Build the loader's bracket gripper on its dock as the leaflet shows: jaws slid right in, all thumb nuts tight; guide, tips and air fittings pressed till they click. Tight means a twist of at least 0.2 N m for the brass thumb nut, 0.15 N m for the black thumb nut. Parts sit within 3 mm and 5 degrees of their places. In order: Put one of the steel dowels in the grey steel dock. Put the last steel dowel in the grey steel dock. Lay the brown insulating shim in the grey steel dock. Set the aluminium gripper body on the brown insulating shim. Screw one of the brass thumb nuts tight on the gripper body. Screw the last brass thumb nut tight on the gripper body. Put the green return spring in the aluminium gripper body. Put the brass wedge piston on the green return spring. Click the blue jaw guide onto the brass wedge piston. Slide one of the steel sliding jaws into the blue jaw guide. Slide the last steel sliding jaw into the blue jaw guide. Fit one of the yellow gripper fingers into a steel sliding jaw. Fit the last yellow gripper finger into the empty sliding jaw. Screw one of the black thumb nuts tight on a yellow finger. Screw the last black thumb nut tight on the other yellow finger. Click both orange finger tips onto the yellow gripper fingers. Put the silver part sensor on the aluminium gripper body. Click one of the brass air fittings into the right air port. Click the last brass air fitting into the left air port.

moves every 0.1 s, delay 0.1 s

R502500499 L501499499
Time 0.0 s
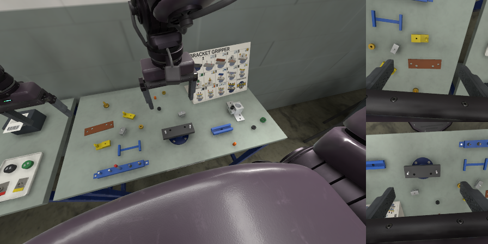C557 R492568313500600500405500470110e565480283 L386587310500600500405500470110e388503235

L501500499
R501500499e497496504 Le499497504
Re497492507 Le498494504
Re496489509 Le497491505
Re496488510 Le497491505
Re495487510 Le496490505
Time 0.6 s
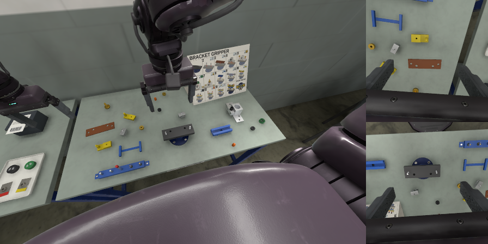C557 R492574313500600500405500470110e564481286 L386592309500600500405500470110e387505236

Re495488509 L502499499e497490505
Re496489508 Le498491505
R502499499e496492506 Le499494504
Re497496504 L501498499
hold
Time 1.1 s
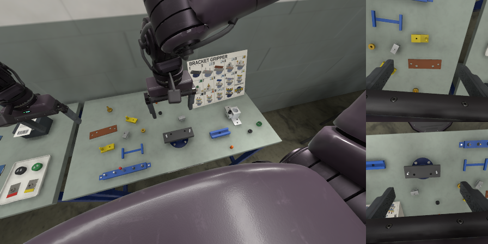C557 R492580313500600500405500470110e563482289 L386599309500600500405500470110e385507237

hold
hold
hold
L500498499
L498497497500499501500
L496496496501498501500
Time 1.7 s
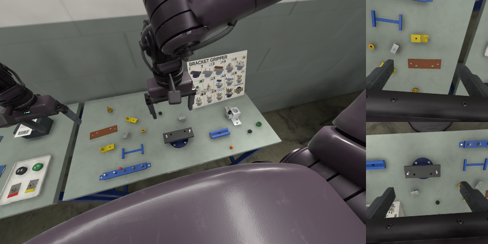C557 R492580313500600500405500470110e563482289 L386599309500600500405500469110e385507236

L493495494501498500500
L491494493501497500500e500498494
L489494492501496501500e501496492
L487493490502496501500e500497490
L486492488502495501500e498499488
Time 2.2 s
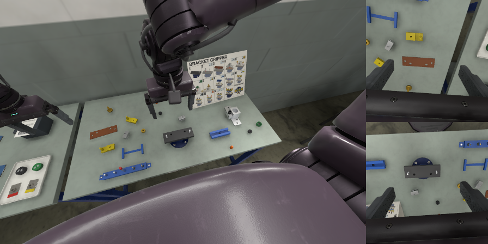C557 R492580313500600500405500470110e563483289 L379595305499600503407500463110e384507230

L485492487502495500500e498499487
L484492485502494500500e499500486
L483492484502494500500e499501484
L484494482502494499500e498502483
L485494482502493499500e498502482
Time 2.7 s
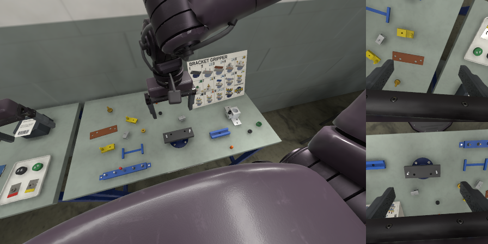C557 R492580313500600500405500470110e563483289 L369592296500600507412503452110e383507220

L486496481503493498500e498504481
L487497480503493498500e498506479
L489499480503493497500e497508480
L491502481503494496500e497510480
L494504482503494495500e497513481
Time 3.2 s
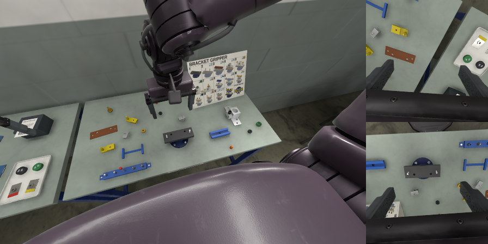C557 R492581313500600500405500470110e563483290 L362592287504599513419511443110e382512207

L498506483503494495500e497515481
L501508485504495494500
L504510488504497493500
L508511491503498493500
L511512494503498493500e495522490
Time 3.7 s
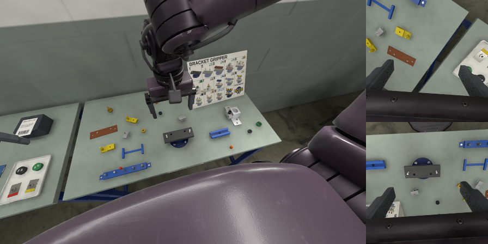C557 R492580313500600500405500470110e563483290 L363597281515597520426525438110e380521197

L515513498504499492500e493529491
L518514501504501491500e493528495
L521513504504502492500e494526499
L525512508504503492500e494527502
L528510511503505492500e493525507
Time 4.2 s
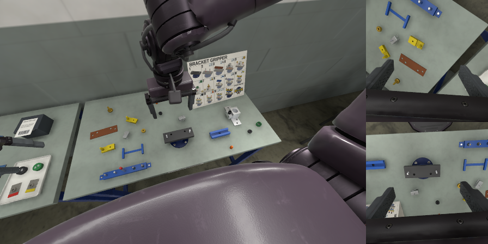C557 R492581313500600500405500470110e563483290 L373605283531591527430541442110e377536193

L529509513503506493500e493524510
L530507514503507494500e493523512
L531504516503509495500e493520516
L532502516503510496500e494516519
L532500516502510496500e494516519
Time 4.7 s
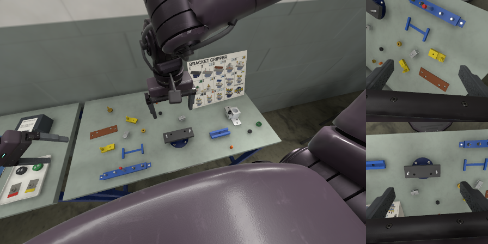C557 R492580313500600500405500470110e563483290 L391609292546585525427553457110e374546200

L532498516502510497500e494513522
L531497515502511499500e495509523
Re497501502 L529496513502511501500e496502524
L526494511501511502500e496498524
Re498502501 L523492510501511503500e498495525
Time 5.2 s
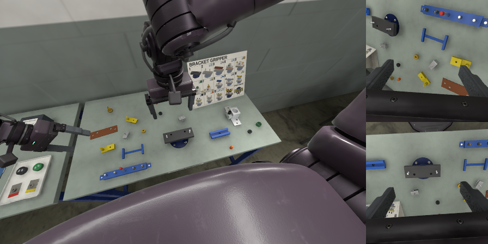C557 R492581313500600500405500470110e563483290 L405608299551584518420554472110e372549212

L521493508500511504500e498492525
L518492506500511505500e498489523
L515492505500510506500e499487521
L512492504500509507500e501485520
L508491503500508507500e502481517
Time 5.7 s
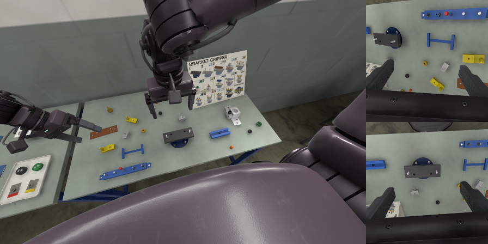C557 R492580313500600500405500470110e563483290 L413603303543590508411544491110e371543224

L505491501500507508500e504480516
L502491500500507509500e504481514
L499491500499506509500e504480512
L497491499499505509500e506479512
L495491498499504509500e506479509
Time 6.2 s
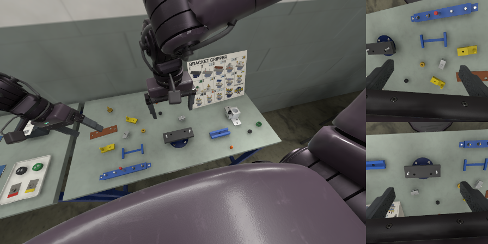C557 R492580313500600500405500470110e563483290 L413599304530595503405530500110e373531230

L493491498499503509500e506480507
L492490498500503508500e507480506
L492490497500502508500e507481504
L491490497499501508500e507482504
L491491497499501507500e507483503
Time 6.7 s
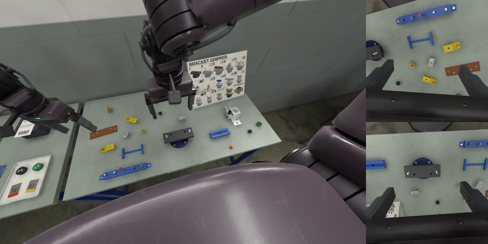C557 R492581313500600500405500470110e563483290 L408594303515599501401515504110e377521231

L491491497500501507500e507485502
L492491497500500506500e507486502
L493492497500500505500e506488501
L493493497500500505500e505490501
L494494496499500504500e505491502
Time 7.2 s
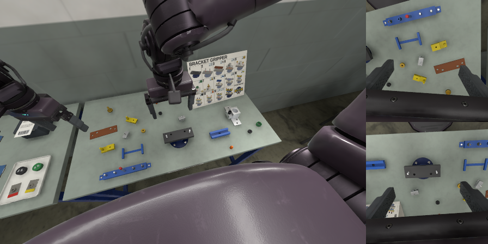C557 R492580313500600500405500470110e563483290 L402590302504600501400504505110e380515230

L496495497499500503500e504492502
L497496498500500503500e503495501
L499497499e502497501
hold
L501498499
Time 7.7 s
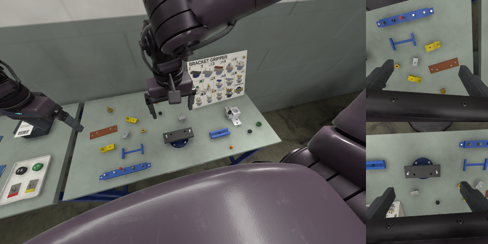C557 R492580313500600500405500470110e563483290 L400588301500600500400500505110e381512230

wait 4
L502499499
L503499498
hold
hold
R506502502500508500500 L504510496500503500500
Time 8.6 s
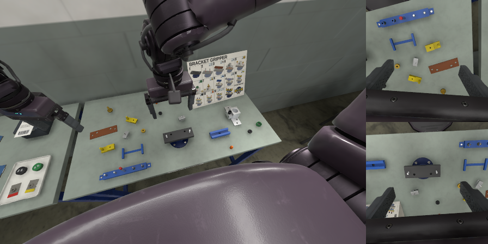C557 R492580313500600500405500470110e563483290 L401588301500600500400500505110e381512230

R510505505500517500500e508510514 L507522492500507500460
R515508507500526500500e512513518 L510535488500511501460
R518510509500532500500e515515519 L512543486500514501460
R520510510500534500500e517518519 L512548484500516500500
R520510510500535500500e516516515 L513549483501517499460
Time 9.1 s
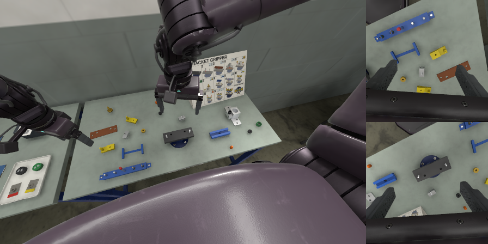C557 R500585318500600499404500527110e570490298 L406611293500600499405500530077e377519229

R520510510501535500500e514513511 L513550482501516500460e490529503
R519510510501535500500e516518514 L512550482500516500460e490536505
R519510511500535500500e516520514 L512550483500516500468e492536506
R520510512500535500500e514516509 L512549484501516500500e494534505
R520510511500535500500e513512505 L512548484500516500500e496533505
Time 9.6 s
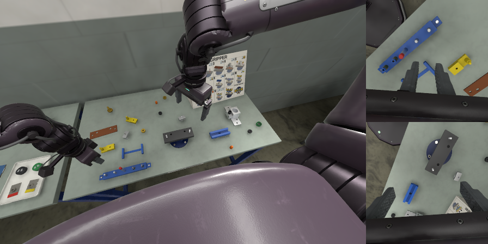C557 R510591324500600500437500578110e580499304 L412637285500600500417500556023e372537231

R520510509500535500500e512511504 L512546484500515500500e498531505
R519510510500535500500 L509538487501512500500e499524503
R519511510500535500500 L506528491501508500500e500515504
R519510510501535500500 L504515495e501507504
R520510511501535500500 L502506498500501500500e500502504
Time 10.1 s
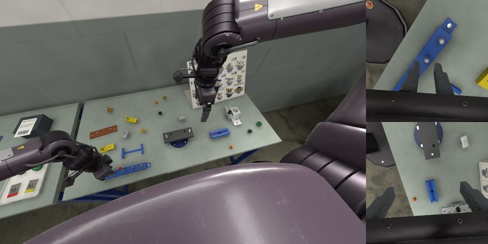C557 R520597330500600500500500600110e588506305 L416655280500600500429500570023e372549233

R520510511500535500500 Le500500503
R519510510500535500500
R519510510500535500500
R519510510500535500500
R519510511500535500500
